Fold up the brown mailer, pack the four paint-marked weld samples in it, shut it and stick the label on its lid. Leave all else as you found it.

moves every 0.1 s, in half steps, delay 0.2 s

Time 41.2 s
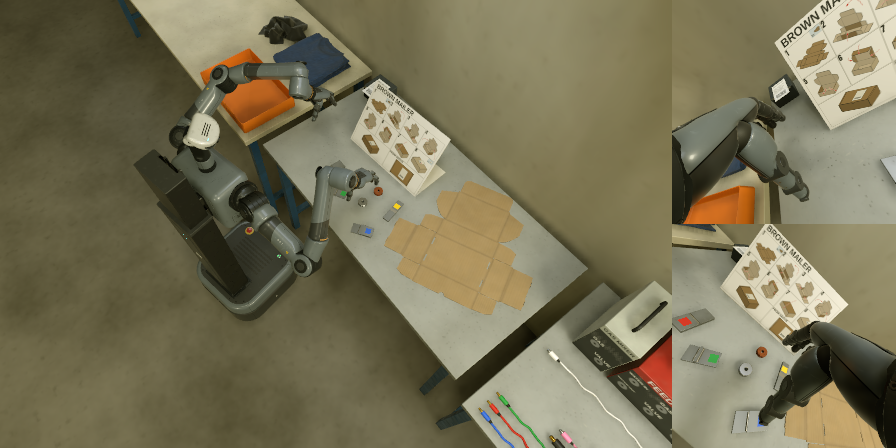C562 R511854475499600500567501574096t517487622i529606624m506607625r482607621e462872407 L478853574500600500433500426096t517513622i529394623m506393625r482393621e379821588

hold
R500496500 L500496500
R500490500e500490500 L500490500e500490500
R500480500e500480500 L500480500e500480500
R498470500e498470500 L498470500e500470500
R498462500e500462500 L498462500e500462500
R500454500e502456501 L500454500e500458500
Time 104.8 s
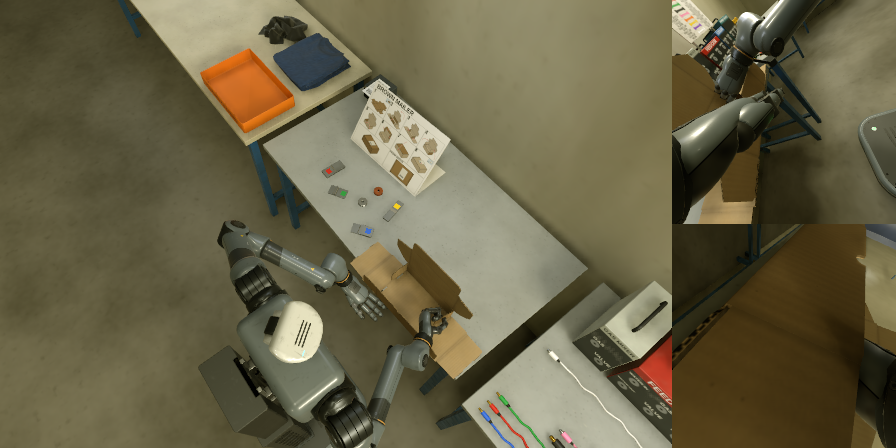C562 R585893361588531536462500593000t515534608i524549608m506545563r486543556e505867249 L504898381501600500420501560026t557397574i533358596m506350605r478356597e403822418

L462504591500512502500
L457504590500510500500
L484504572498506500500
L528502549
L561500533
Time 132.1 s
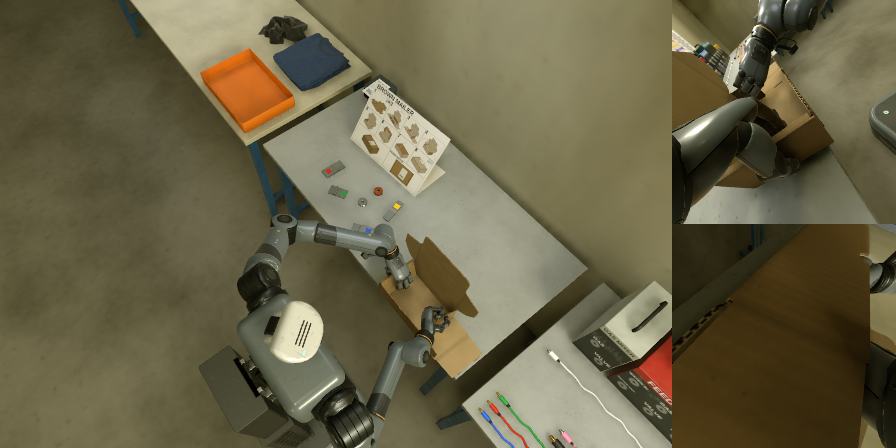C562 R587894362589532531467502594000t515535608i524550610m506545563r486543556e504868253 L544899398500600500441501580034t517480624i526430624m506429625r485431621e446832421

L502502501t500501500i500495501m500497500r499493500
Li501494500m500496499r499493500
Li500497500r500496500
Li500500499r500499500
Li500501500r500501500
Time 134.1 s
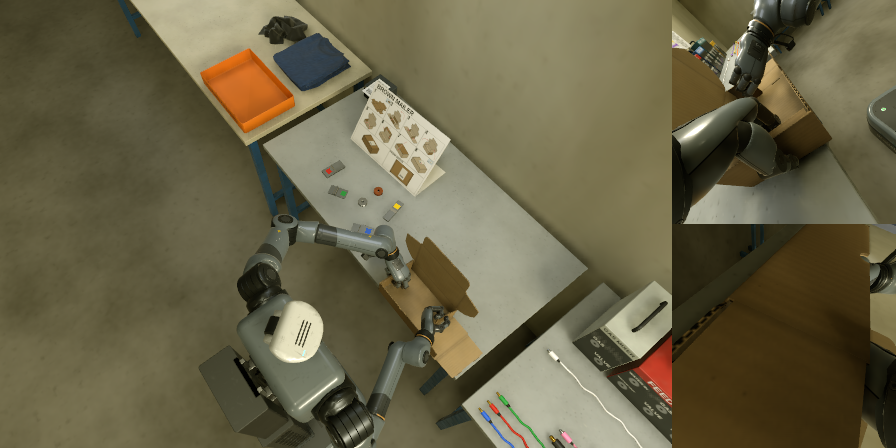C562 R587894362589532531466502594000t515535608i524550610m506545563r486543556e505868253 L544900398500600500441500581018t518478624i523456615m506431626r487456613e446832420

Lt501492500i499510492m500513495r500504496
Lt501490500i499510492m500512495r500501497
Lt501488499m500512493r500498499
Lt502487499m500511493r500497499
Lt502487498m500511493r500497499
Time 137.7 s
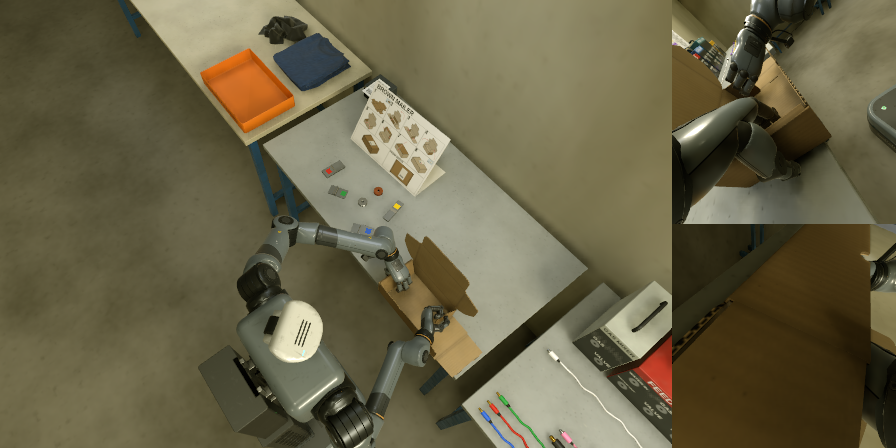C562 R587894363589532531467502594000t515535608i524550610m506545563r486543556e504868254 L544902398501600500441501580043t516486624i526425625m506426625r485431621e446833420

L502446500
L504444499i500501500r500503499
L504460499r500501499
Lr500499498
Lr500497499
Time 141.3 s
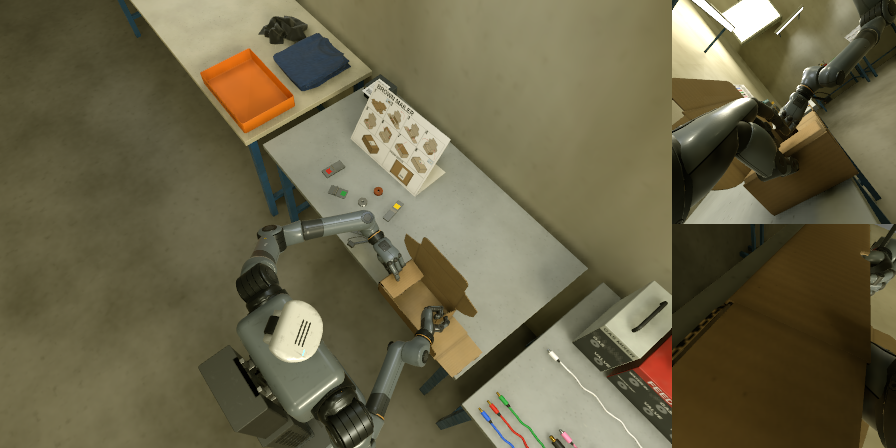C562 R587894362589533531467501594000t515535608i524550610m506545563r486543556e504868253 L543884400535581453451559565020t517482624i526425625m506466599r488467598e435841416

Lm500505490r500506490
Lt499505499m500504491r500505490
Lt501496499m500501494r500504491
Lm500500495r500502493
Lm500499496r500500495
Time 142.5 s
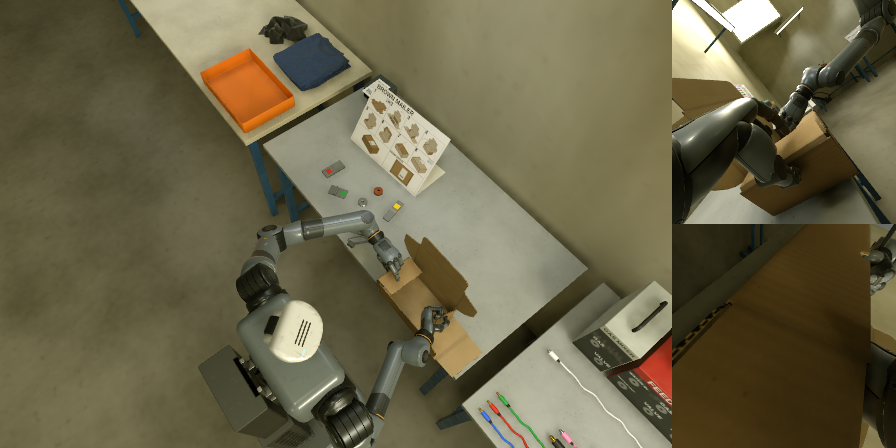C562 R587894362589533531467501594000t515535608i524550610m506545563r486543556e504868253 L543884400535581453451559565029t516493622i526425625m506469577r488474573e435841416

L508506492525500519500m500498497r500498497
L511510487543500533500m500498497r500498497e513446538
L512514483552500539500m500498497r500498497
L510518483550500538500m500498497r500498497
L509526486542498531500t500499500i500499500m500498497r500498497
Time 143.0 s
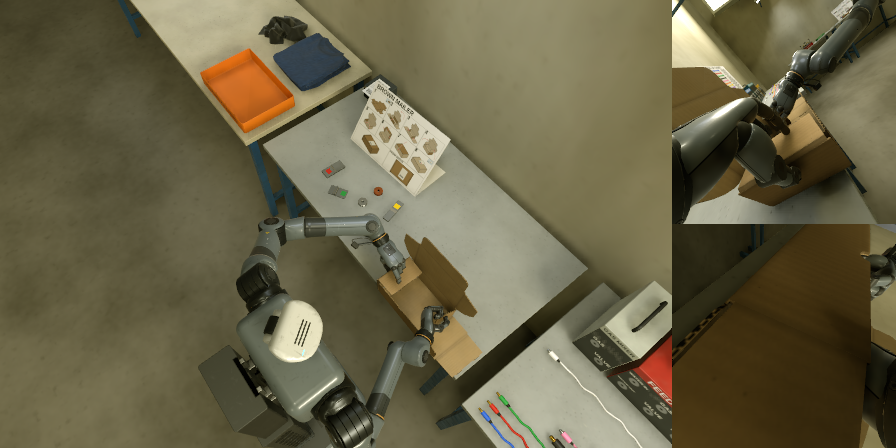C562 R587894362589533531467502594000t515535608i524550610m506545563r486543556e504868253 L544887398517596477443528577031t516492622i526425625m506466572r488470568e438832422

L508528490530498522500t500498499m500498497r500498497
L505518495515500511500m500498497r500498497
Lm500497497r500497497
Lt500499500
Rt506518490i499482484 Li500501500m500497498r500497498
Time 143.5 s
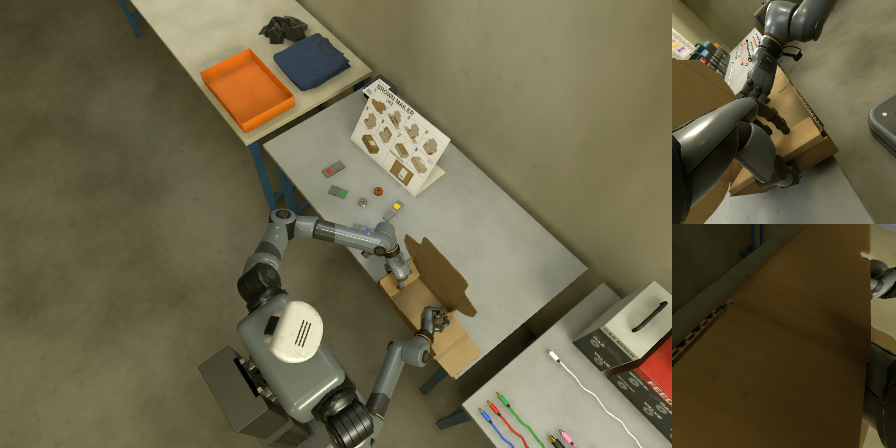C562 R587894362589533531467501594000t515535608i524550610m506545563r486543556e504868253 L544891397500600500440500580031t516491621i526423625m506462566r487466562e445828423

Lt501493502i500499500r500497498
Lt502486502i499508500m500499499
Lt503481501i499506501
Lt503478499
Lt504476497i500503501
L503502497500500500500t504474495i500504500
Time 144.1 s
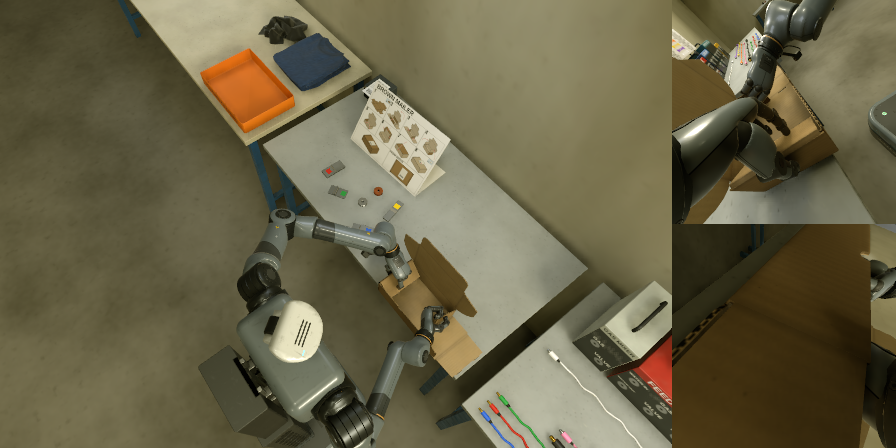C562 R587894362589533531467502594000t516535608i524550610m506545563r486543556e505868253 L544891397500600500439500580021t517481624i526427626m506460565r487463560e445828423

Lt504475495
Lt503479495i500504500
L508502490
Rt504519489i499483486
hold
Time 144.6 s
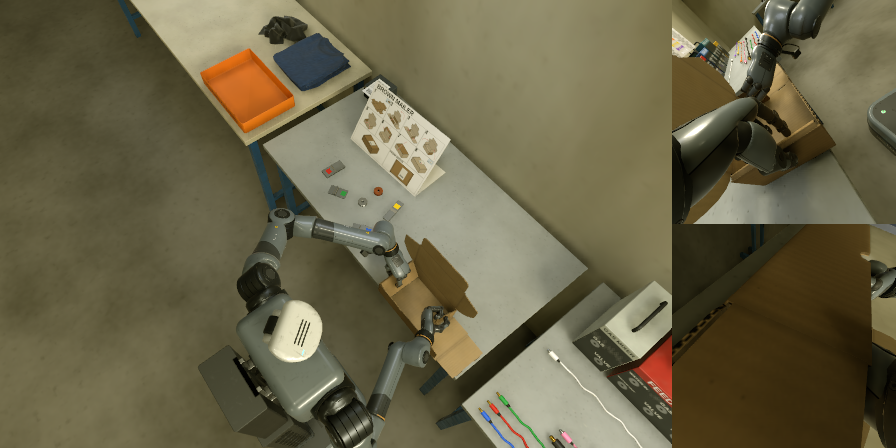C562 R587894362589533532466502594000t516535608i524550610m506545563r486543556e505867253 L543891398500600501439499579011t518472624i526429626m506460565r487463560e445828423

hold
L502502500
L497504507
L497502505
hold
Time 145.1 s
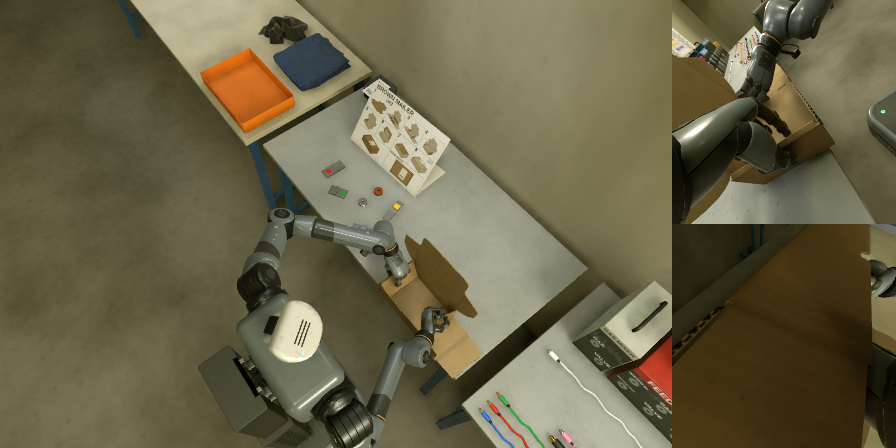C562 R587894362589533532466502594000t516535608i524550610m506545563r486543556e505868253 L543891399500600500439500580007t519468624i526429627m506460565r487463560e444827424

Lt498513500
Lt497517500
Lt499508502i500503499
R502514500 L502502501t504478496i500496499
L501504504t504477496i499509499
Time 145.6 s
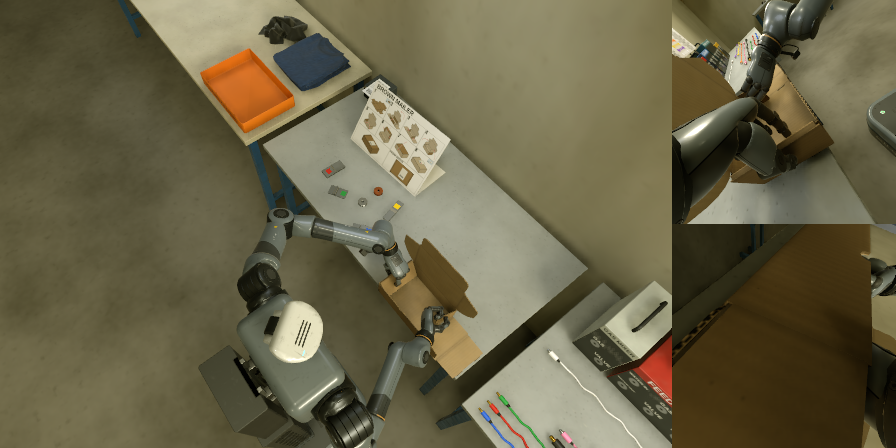C562 R587894362589533531466501594000t516535608i524550610m506545563r486543556e505868253 L543891399500600500440500580017t517478624i526431626m506460565r487463560e444827424

Lt504475493i499513497
Lt505472488i499513497
Lt505472488
R504512499 L506498492t506473487
L508498490t506473485
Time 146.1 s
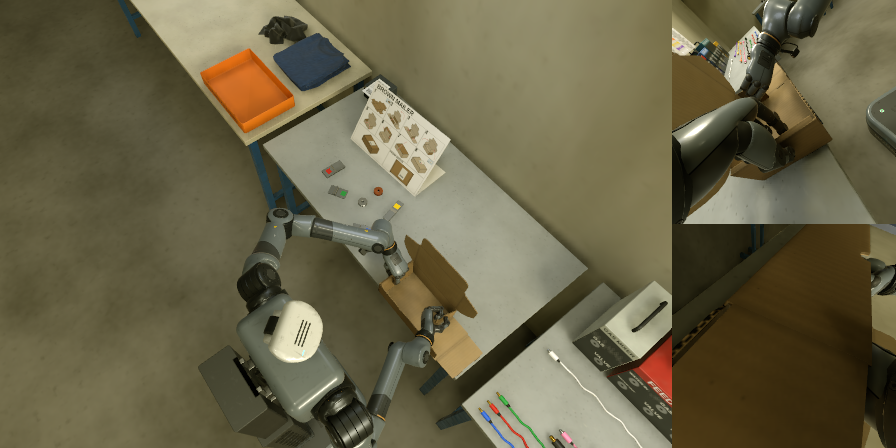C562 R587894362589533532466502594000t516535608i524550610m506545563r486543556e505867252 L542892400500600501439500579000t520461622i525436625m506460564r487463560e443827424

Lt505473485
Li500505498
L510498489
hold
hold
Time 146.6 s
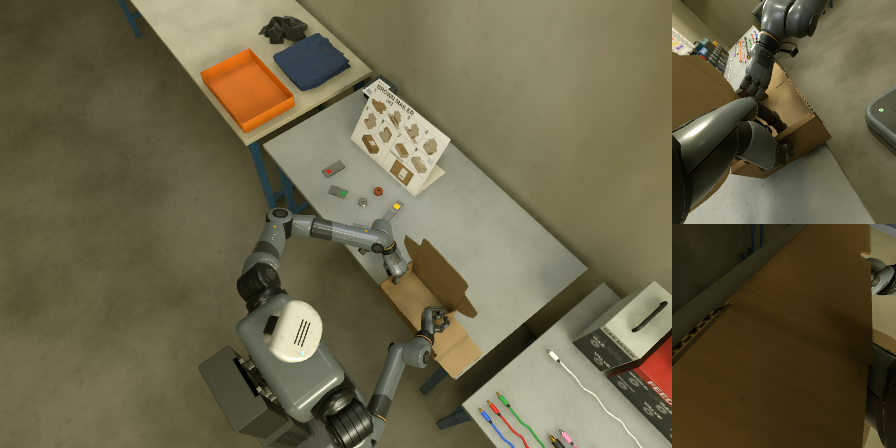C562 R587894362589533532465502594000t516535608i524550610m506545563r486543556e506867252 L542892401500600501439499580000t520459621i525436624m506459564r487463560e443827424

Lt502483494i499512496m500501500
Lt503482493m500502500
hold
Lt503480492i499507497
Lm500499500
Lt502481492
Lt502481493
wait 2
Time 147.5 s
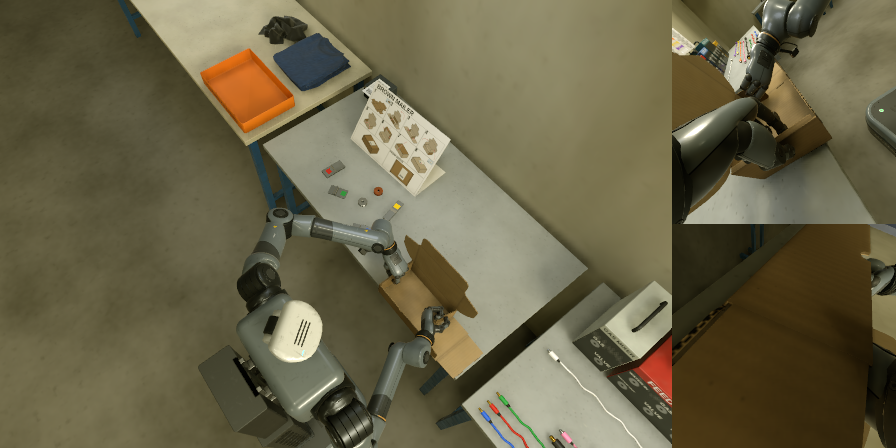C562 R587894362589533532466502594000t516535608i524550610m506545563r486543556e506867252 L542892400500600501439499580000t520461623i525440623m506460564r487463560e443827424

L506508492
L507516494
L505522495
L505528495
L503528497m500500501
L503528497m500501502
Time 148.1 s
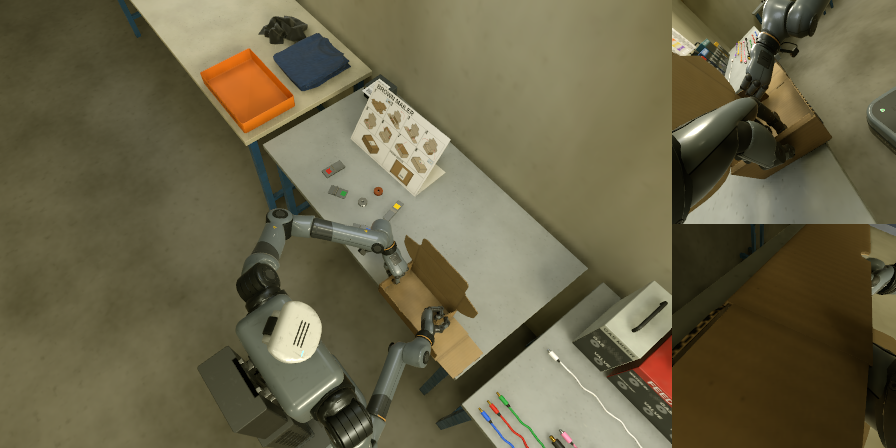C562 R587894362589533532466502594000t516535608i524550610m506545563r486543556e506867253 L542892400501600501439500580000t520461623i525441622m506459563r487463560e443828423

Lm500501503
Lm500502504
hold
Lt499508502i499506500m500502504
Lt498512502m500501503
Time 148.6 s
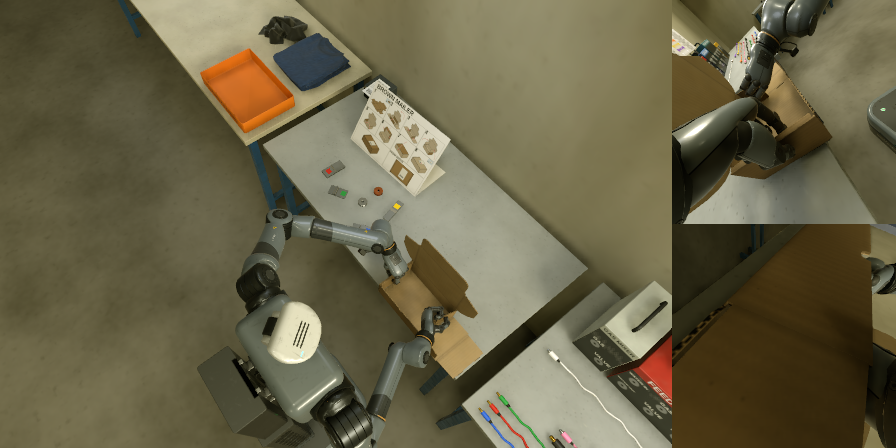C562 R587894362589533532466502594000t516535608i524550610m506545563r486543556e506867253 L542892400501600501440500580000t520461623i525441622m506460564r487463560e443828423

Lt497516502m500500503
Lt498512501i499506500m500498505
Lt500499500i499506499m500497505
R502512501 L497520505t501492499m500496505
Lt502490499i499509497
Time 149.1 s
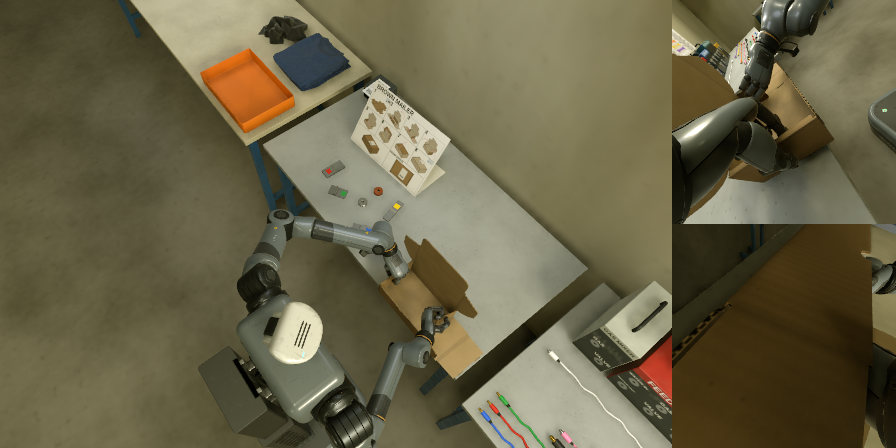C562 R587894362589533531466501594000t516535608i524550610m506545563r486543556e505868253 L543893399502600500440501580006t518476625i524446624m506460563r487463560e444828423

Li499511496m500498506
Lt501494499i499512495m500500507
Lt501491498i499510495
Lt502488497i499508496
Lt503485496i499507497m500501505
Lt503483495m500502504
L496520507t503482494m500503503
R502512501 L495526505t503481494i499507497m500503502
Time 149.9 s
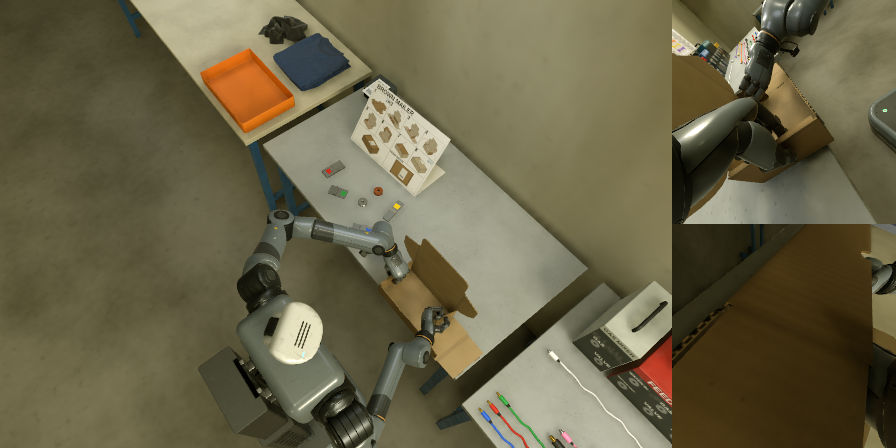C562 R587894362589533532466501594000t516535608i524550610m506545563r486543556e505867253 L543893399502600501440500580000t519468625i524447623m506458564r487463560e444828423

L495530505
L496530507t500497499i500502498m500501501
Lt500494499
Lt501491498i500502498m500502502
Lt502487497i500504498
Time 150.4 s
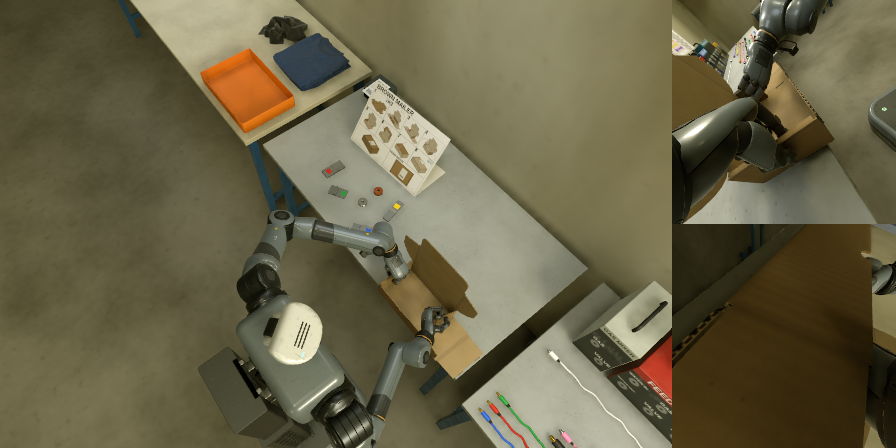C562 R587894362589533532466501594000t516535608i524550610m506545563r486543556e505868253 L543894399501600501440500580000t519470625i524448622m506459562r487463560e444829423

L494524510t503483496i500505498m500502504
L494512510t503479494i499506498m500501505
L494500510t504476493i499507499
L496488507
L497482505t500498499i500504498m500503500
L500484502t500499499i500506498m500503498
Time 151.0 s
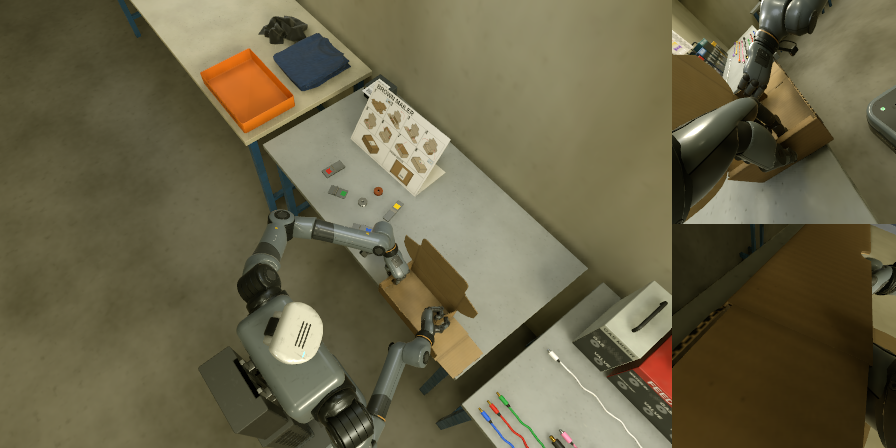C562 R587894362589533532466501594000t516535608i524550610m506545563r486543556e505868252 L543893399500600501440499580000t519467625i524446624m506458565r487463560e443828423

Lt500500498i499506497m500503496
Lt501497498i499509496m500501498
Lt501495498m500499500
Lt499504499i501494501
Lt498509499i501494500m500498501
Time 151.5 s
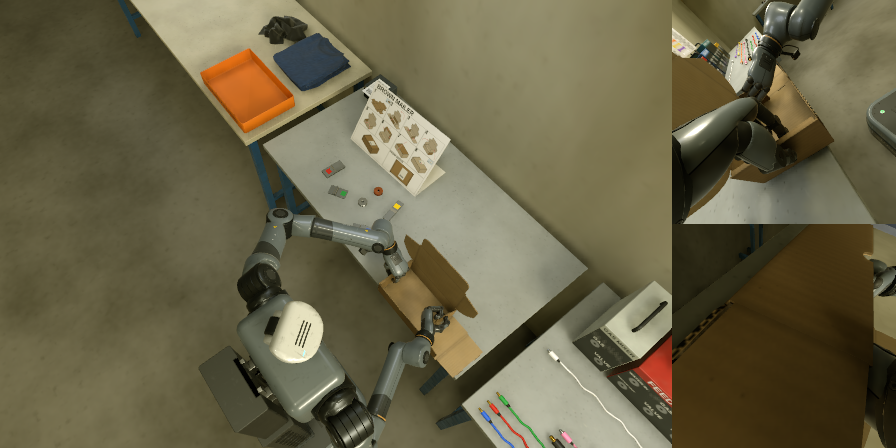C562 R587894362589533532466501594000t516535608i524550610m506545563r486543556e505867253 L542891400500600500439500580000t519468624i524446624m506462563r487463560e443827424

Lt498513499i501494500m500499501
Lt499507500i501494500
Lt500499501i501493500
Lt501494501i501492500
Li501492501
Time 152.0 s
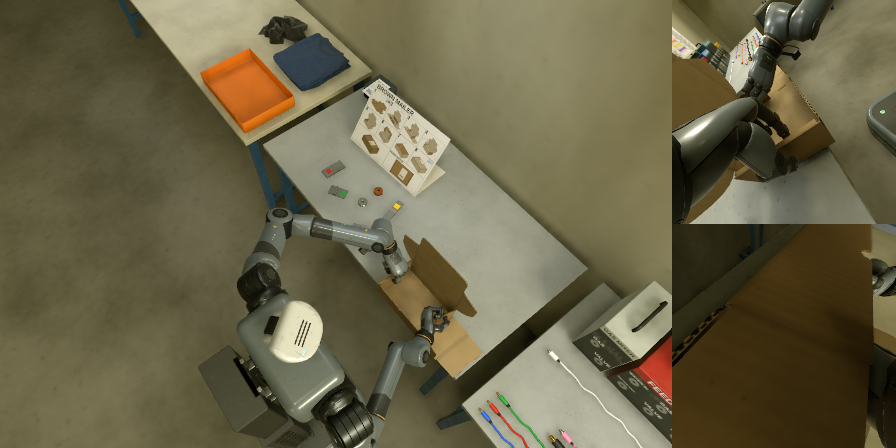C562 R587894362589533532466501594000t516535608i524550610m506545563r486543556e505868253 L542890400500600500439500580013t518479623i525438624m506460564r487463560e443827424

hold
hold
Lt500499500
Li500499500
hold
hold
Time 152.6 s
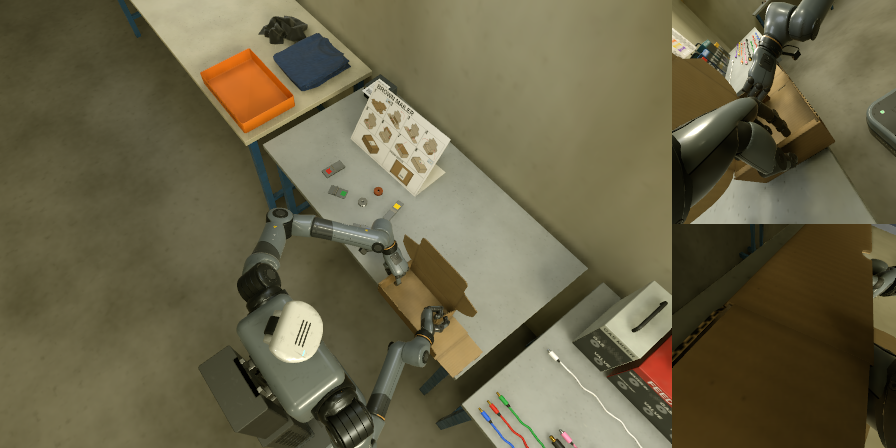C562 R587894362589533532466501594000t516535608i524550610m506545563r486543556e505868253 L542890400500600500439500580012t518472624i526428625m506460564r487463560e443827424

L504468499498494499500
L507438494495486495500
L524440480495482497500
L541464464498482500500e527492502
L559482452503482503500
L562494449505482505500
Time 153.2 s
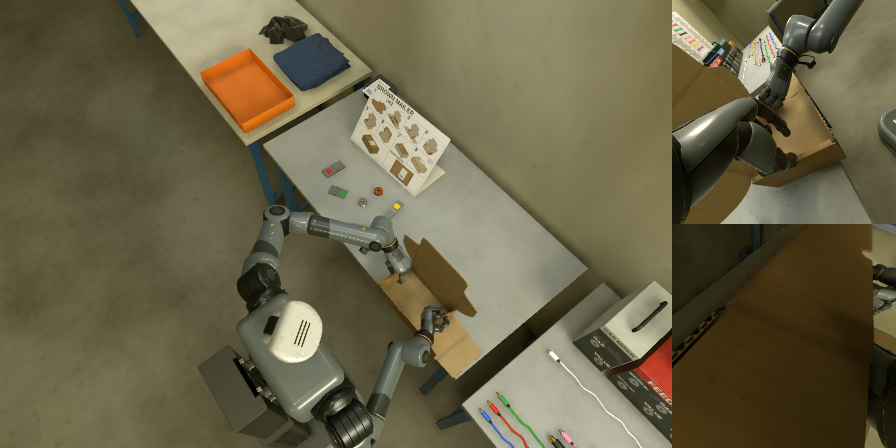C562 R587894362589533532466501594000t516535608i524550610m506545563r486543556e505868253 L547879395502600498430503572012t518472624i526428625m506460564r487463560e443824425

L541498466503488503500
hold
hold
hold
hold
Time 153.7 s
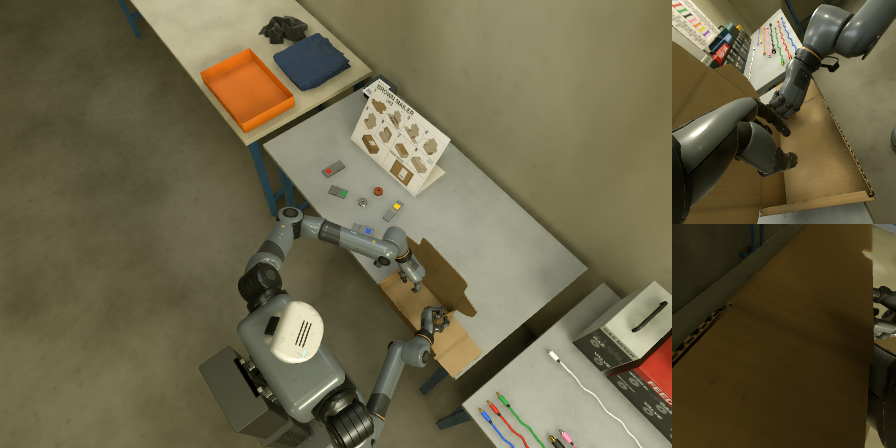C562 R587894362589533531466501594000t516535608i524550609m506545563r486543556e505868253 L555878388500600500424500566012t518472624i526428625m506460565r487463560e451826423

hold
hold
L502502501
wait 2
Lt498505500i500501500m500503515r501503514
Lt498511500i500496500m500481552r500485550
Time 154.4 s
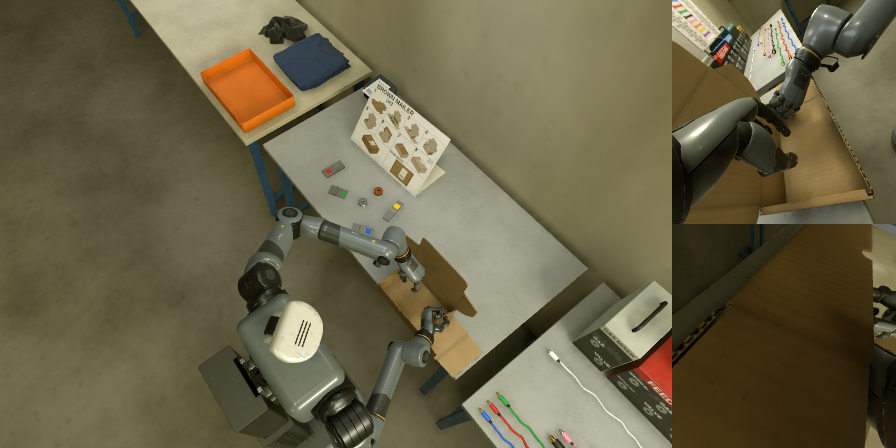C562 R587894362589533532466501594000t516535608i524550609m506545563r486543556e505868253 L555878388500600500425500566012t518472624i526428625m506460565r487463560e451826423

Lt499516500i501490500m500459556r497455558
Lt500518500i501485500m500449540r496448542
Lt500517500i502483500m500467512
Lt500518500i502483500m500480502r498480502
Lt500515499i502483499m500484500r498480500
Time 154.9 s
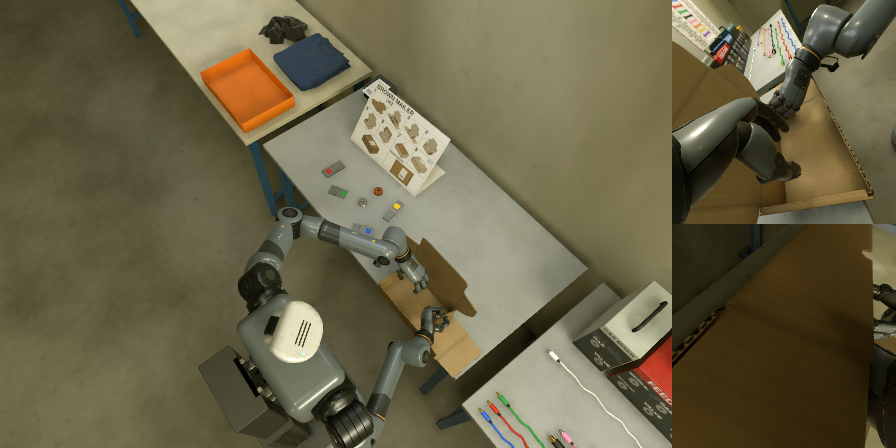C562 R587894362589533532466501594000t516535608i524550609m506545563r486543556e505868253 L555878388500600500425500566061t517493624i527413625m506416625r484418621e451826423

Lt500512499i501487499m500483500r498480500
Lt500509498m500487499
Li500497499m500492500r499494499
Lm500496500
Lr500499500
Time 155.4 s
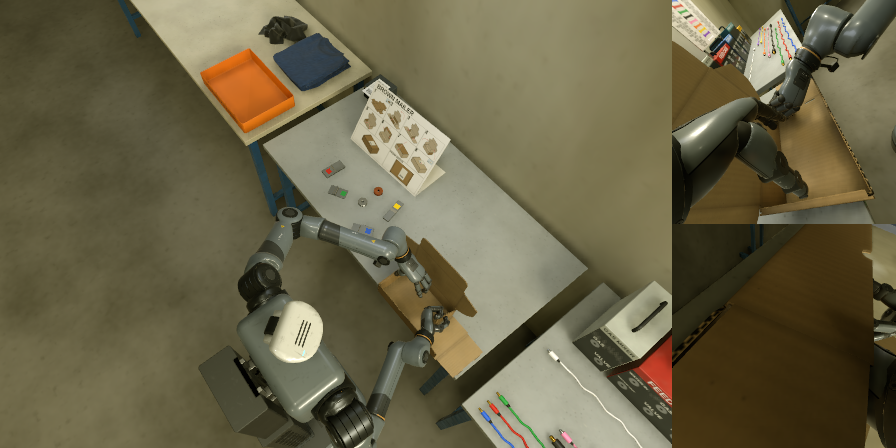C562 R587894362589533532466501594000t516535608i524550609m506545563r486543556e505868253 L555878388500600500425500566096t517512622i529396624m506395624r482394621e451826423

hold
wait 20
Rt503513493i499488491 L509540494500498500500t500491502i500504501m500504500r500504500
Rt501503499i500497498 L513578487500496500500i499505501m500509500r501509500
Rt500499500i500501500 L511590485500494500500m500505500r501506500
R503510497t500498500 L509578488i500501499m500505500r500504500
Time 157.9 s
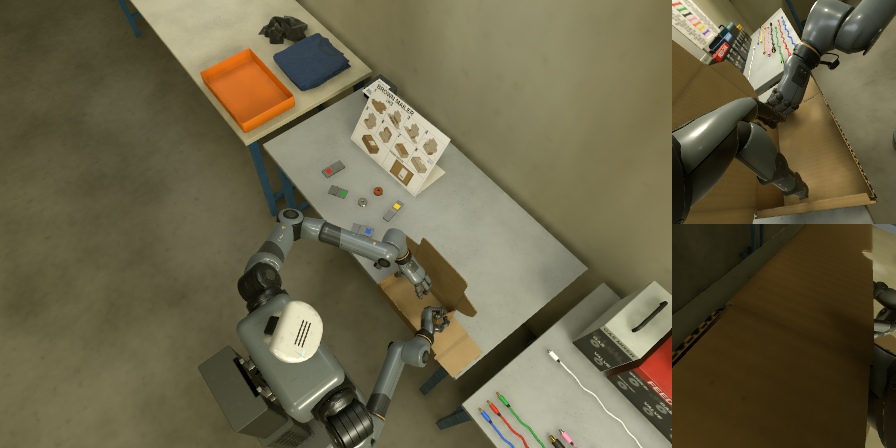C562 R587894362589533532466501594000t516535608i524550609m506545563r486543556e505868253 L556886387500600500424500565091t517506623i528401626m506397625r482398621e453829421

Rt500498500i500502501 L508566490500496500500i500499499m500503500r500503500
R504508499t500498500i500503501 L507552494t500499500i500498498
R504506499t501494500i501510500m500500502r500499502 L503540497
R501502498503500497500t501490500i501515499m500497505r500499505 L502528500
R492488494498500517500t501485500i502518499m500499507r500499505 L500516500t500499500i500496499m500501500
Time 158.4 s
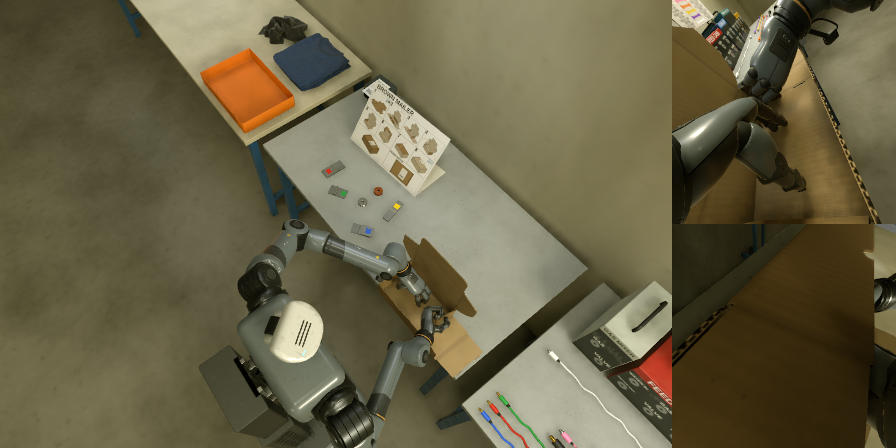C562 R587894362589533531466503594003t516531608i525555610m506545564r486543557e505868253 L558902384500600500422500562083t517503624i528404626m506403625r483403621e455836416

R479474488493498539500t501490500m500500506r500499505 Lt500499500i500501500
R476468485491500551500t501496500m500501506r500499505
R479470480498504554500t500502500m500500505r500499504e560472466 Li500502500m500499501
R486470476510510551500r500499503e520482473 Lt500499500m500499501
R493470471519518547500r500499502e494490475 L497512503
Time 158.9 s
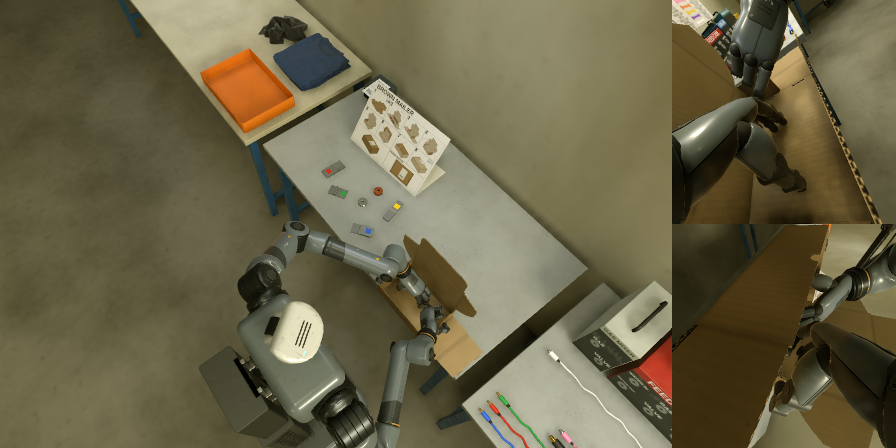C562 R582890358573562528468496594023t517519608i526573609m506544573r487541565e520862243 L558903384501600500422501562083t517504623i528404625m506404624r483403621e454836416

R502470465525524546500e478496476 Lm500499501
R506472464529526545500e468500479 Lm500499501
R506474464531526544500e463502482
R507474461529526545500e461502482
R507476461526524543500 Lt500498500
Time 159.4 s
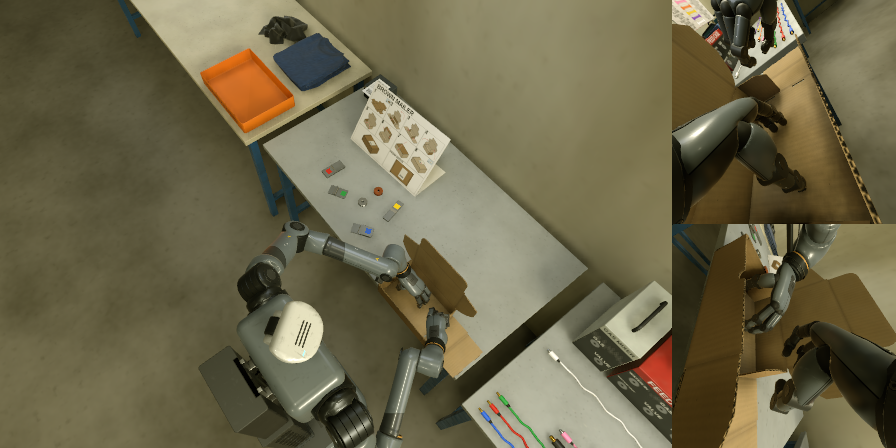C562 R580882349547582533496464593021t517520608i526573609m506544575r487540567e514861237 L558903384501600500422501562083t517504623i528403625m506404624r483403621e454836416

R505478460526522543500 Lm500498501
R502484454517514537500
R496494449505502530500 Lt500498501
R493506444490486521500 L493512497
R487514437480472513500 L488512494
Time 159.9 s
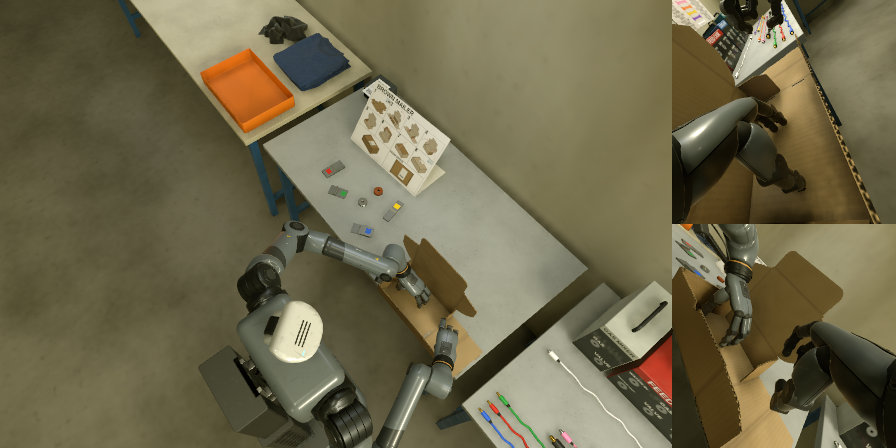C562 R579877337522588543525453585021t517520608i526573609m506544575r487540567e509858229 L558903384502600500422502562083t517503623i528403625m506403625r483403621e454836416

R484520432473460506500e560422433 L483514490
R479524429466454502500 L481514488
R477526429463452500500 L479514488t502500500
R477526429464450502500 L481512488t502498500i500502500m500501500
R477528429464450502500 L486512493t502493501i500505501m500503500
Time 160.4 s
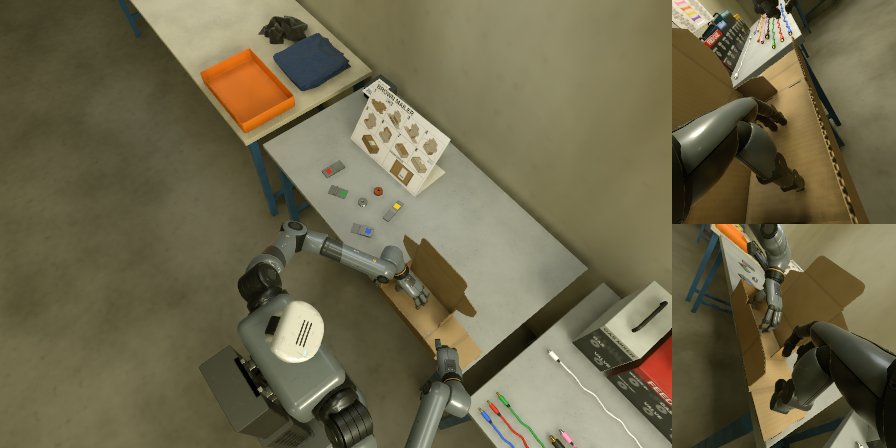C562 R573883318505597523495477597021t517520608i526573609m506544575r487540567e523838213 L555903383502600500422501562084t515503624i528403625m506400625r483403621e452837416

R478534433466452502500 L491512496t502487502i500507501m500505500
R487556452476460502500 Lt502488502i500505501
R497574470486470501500 Lt502492501i500502500
R501554485494484501500 Lt503495500i500501500
Lt503496500i500499500m500501500
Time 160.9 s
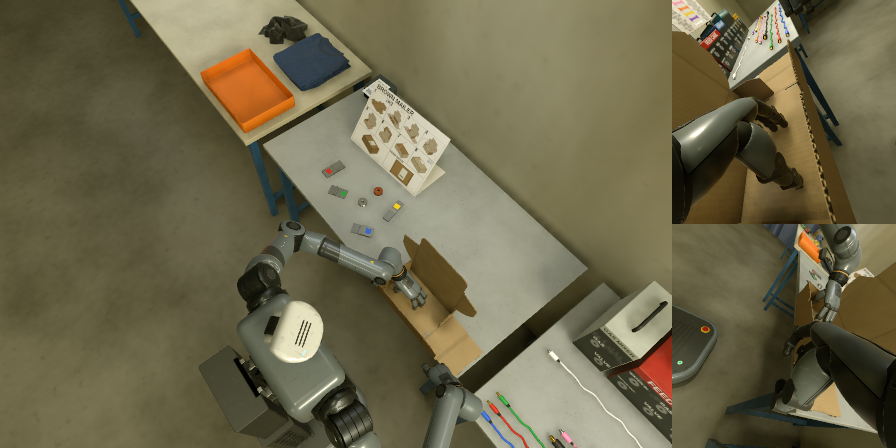C562 R568895303500600500458500591021t517520608i526573609m506544575r487540567e532831212 L554902382501600500422500562077t514499624i528408626m506403624r483403621e451837417

R502502500 Lt503498500m500501500
Lt502499501i500497500
Lt502500500
Lt502501500i500497499
Lt502501500
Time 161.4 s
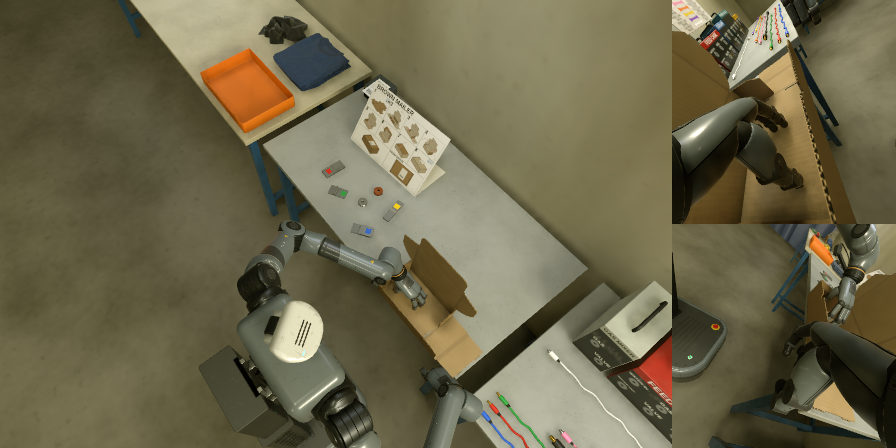C562 R569897302500600499456500590021t517520608i526573609m506544575r487540567e532832212 L554903382501600500422500563078t515500624i528407626m506404624r483403621e451837417

R502502501 Lt502501500
Li500499500
Lt502501500i500499500
Lm500499501
Lt502501500
Rt504502501i500503502m500500501
Rt526516503i501518507m500500515r500500507
Rt545536496i504544504m500529544r500509532
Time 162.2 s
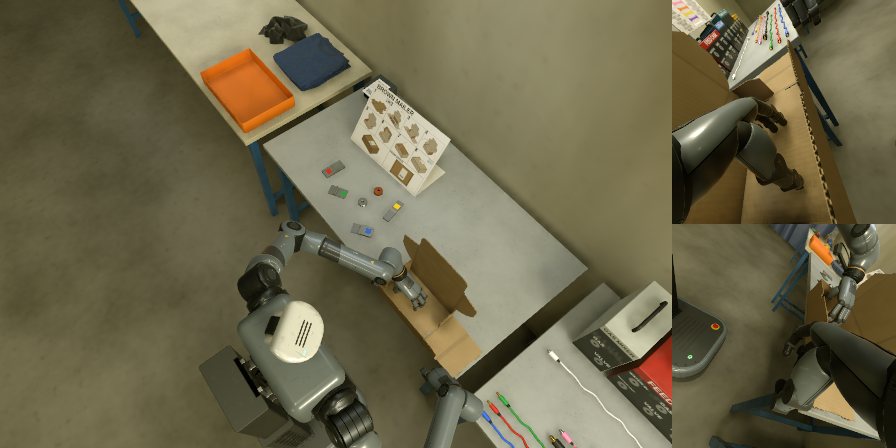C562 R569898302500600499456500590021t517520608i526573609m506544575r487540567e532832213 L554903382501600500422501562080t515501624i528405625m506405624r483403621e451837417

Rt546554482i505556492m500581543r497549552
Rt522562467i505548481m500601513r492592531
Rt498550469i502522487m500576486r492590500
Ri501509492
Ri501505495m500510491
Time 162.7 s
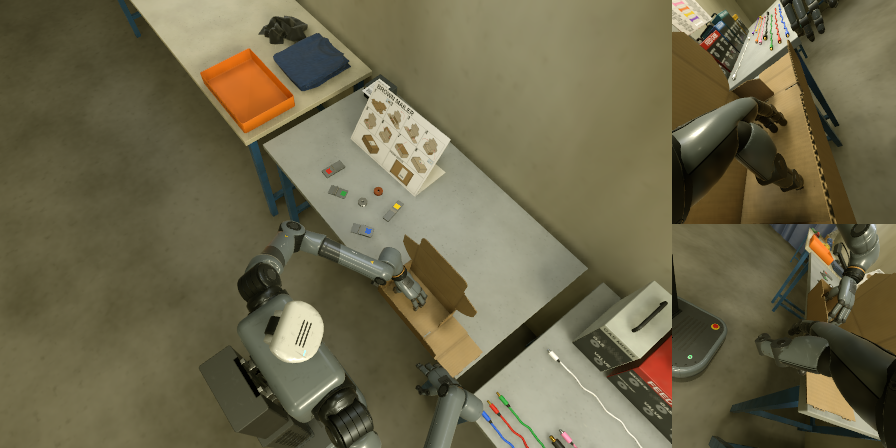C562 R569898302500600499456500590034t573582587i532636603m506631619r482607620e532832213 L554903382501600500422501562080t515501624i528405625m506405624r483403621e451837417

Rt493505498m500507493r499508492
R500500498r499506494 L493508497500504502500
R495500497t497502499 L492498494500512502500
R490500494 L486492485499518502500
R490500492 L478490476500524502500t501502500i500499500
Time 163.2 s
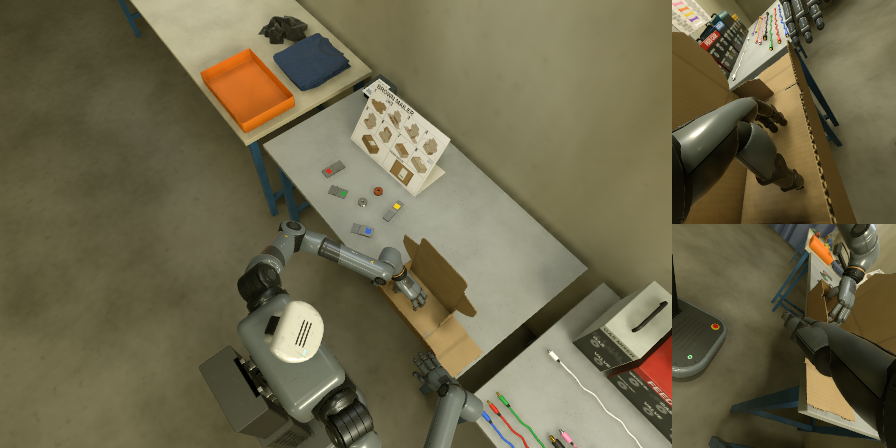C562 R569898302500600499456500590028t559603575i533642597m506653602r478644597e532831212 L554903381501600500423501564080t516501624i528405625m506404624r483403621e451836417

R490500492 L473492473500524500500
R490500494 L471496472500522500500t500501500
R490500494t501500500 L474500475500516500500
R490500494 L477500481500508500500
R493500496t501500500 L478500485
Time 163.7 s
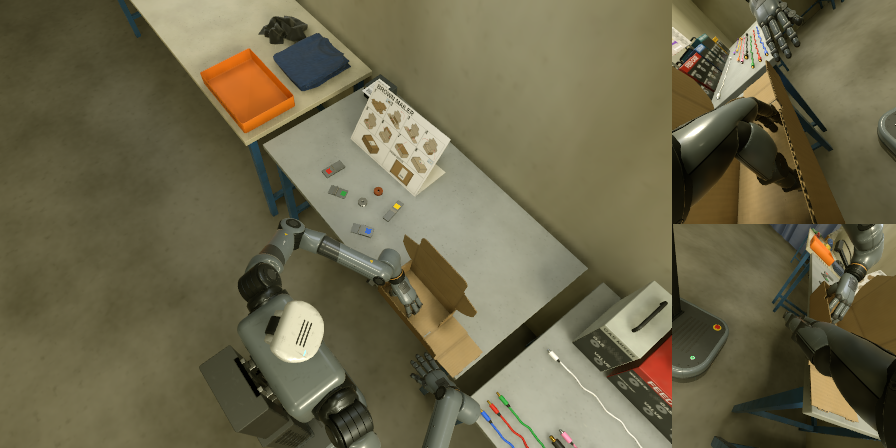C562 R566898300500600499456500590028t558603574i533642597m506653602r478645597e530830210 L547901375501600500438500578083t517503624i528404625m506403625r483403621e450835418

L478500487
L498500500499494502500
L526500523498482500500
Rt499501500 L544500539500474500500
L544502541500474500500e518498498
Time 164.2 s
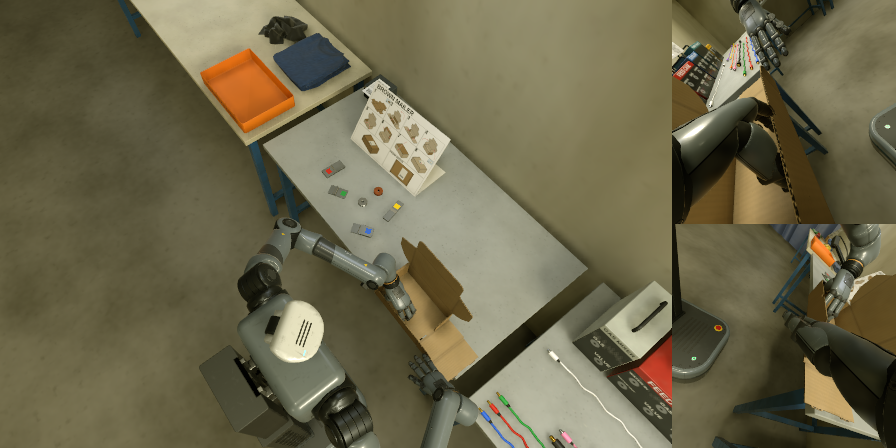C562 R565898300500600499456500590028t559603574i533642597m506653602r478645597e529830210 L544901373500600500437500577083t517503624i528404625m506403625r483403621e448835418

Rt499500500 L537502535500478500500
Rt496501500 L524506523500486500500
L513512513502492500500
Rt494503500 L508516508502494500500
Rt499501500 L505514503
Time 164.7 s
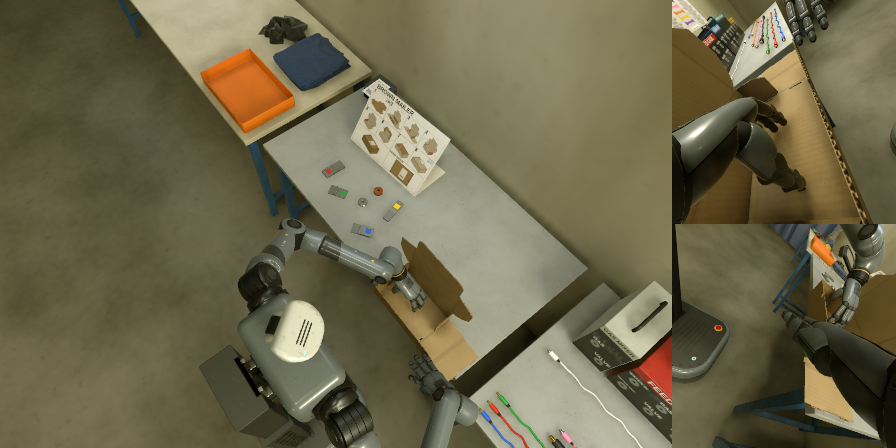C562 R565898300500600499456500590029t560602574i533642597m506653602r478645597e529830210 L554902381500600500423500564083t517503624i528404625m506403625r483403621e452836417

Rt498501500
Rt501500500
R502502501t501499500 Lm500498501
hold
R506506507t499500500
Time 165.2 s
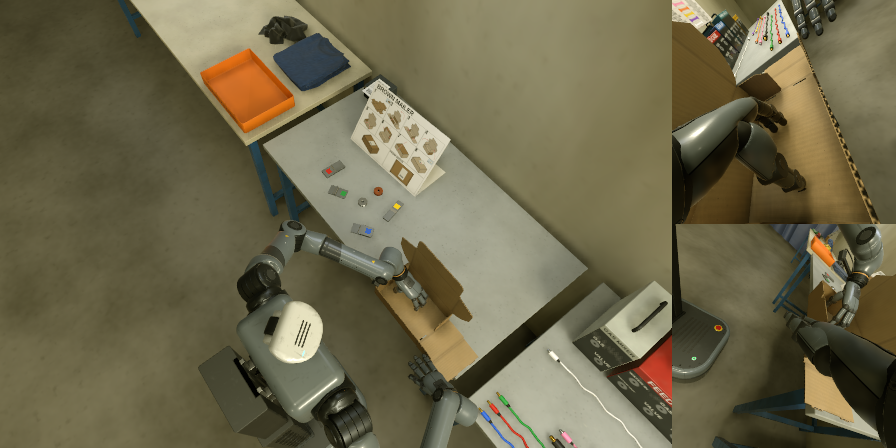C562 R565898299500600499456500590027t558604574i533642597m506653602r478645597e529830210 L555903382501600500422501563083t517504624i528404625m506405624r483403621e452836417

R512514518500502500500t498501500
R524514531500504500500 Lm500497501
R538508540
R549502550t501500500
R548500559t500500501
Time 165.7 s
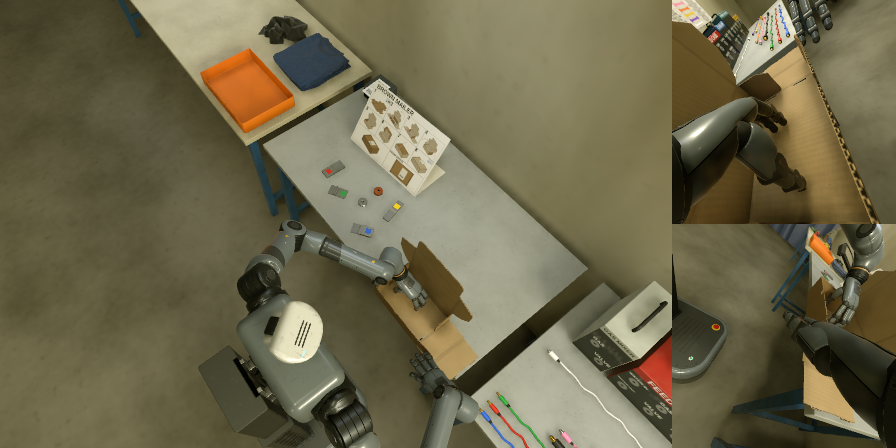C562 R568900304500600499458500591028t558603574i533642597m506653602r478644597e533834215 L555903382501600500422501563083t517503624i528404625m506404624r483403621e452836417

R547500561t499500500
R547500559t499500500
R537492555495500497500
R523478554486500493500
R504472551481498490500m500501498
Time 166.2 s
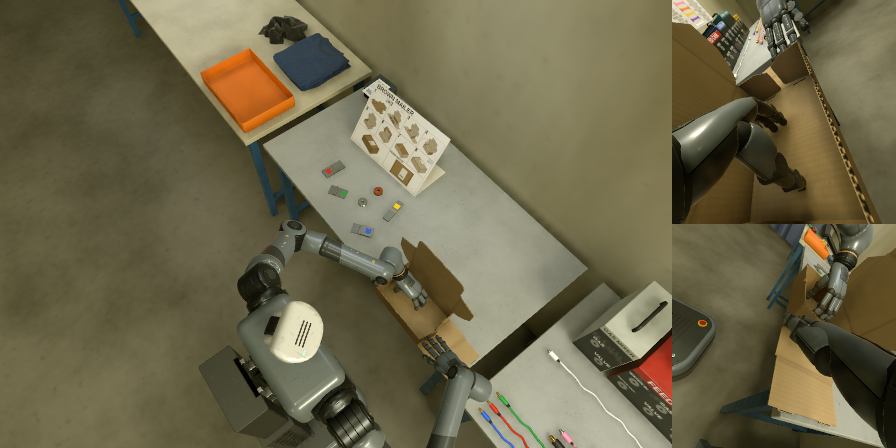C562 R581900319500600499458501591027t558603574i533643597m506652603r478644597e544839229 L555903382501600500422501562083t517503624i528404625m506403624r483403621e452836417

R487476548481492488500
R477482542481484490500
R476484536481478490500
R479488532486476491500m500500501
R481492525490476494500t499501500i500501498
